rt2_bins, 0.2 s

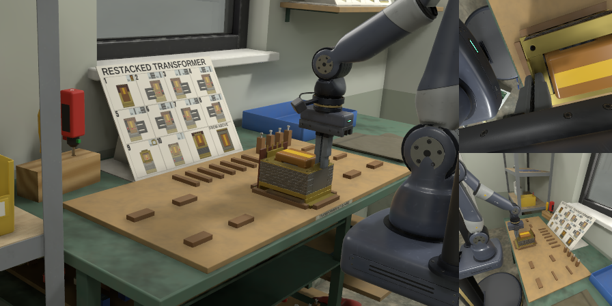R 304 22 986, 0 0 -100, 100 0 0, 3. Base. Camera -356 1169 1375, 60 -75 -28, -77 -64 6

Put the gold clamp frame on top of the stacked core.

0 128 128 128 128 128 128 224 128 128 128
